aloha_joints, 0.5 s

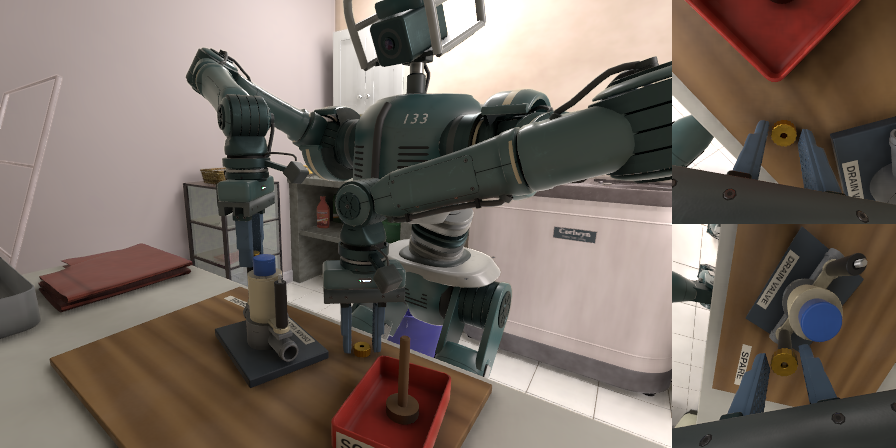R joints 120 18 -117 104 -65 69 128, 413 -43 947, 1 0 -100, 81 58 0, 32. L joints 98 39 -113 125 -95 72 -47, 342 126 834, 0 -1 -100, 73 -68 0, 32. Torso joints 336. Base. Camera 714 437 1125, -70 -68 -23, -70 72 0
[1.702, 0.679, -1.968, 2.181, -1.663, 1.250, -0.821, 0.29, 2.099, 0.319, -2.044, 1.808, -1.128, 1.203, 2.235, 0.29, 0.336, 0.000, 0.000, 0.000]

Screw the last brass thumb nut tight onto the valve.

[1.686, 0.679, -1.977, 2.177, -1.683, 1.240, -0.818, 0.00, 2.170, 0.361, -2.002, 1.822, -1.064, 1.272, 2.210, 0.29, 0.337, 0.000, 0.000, 0.000]
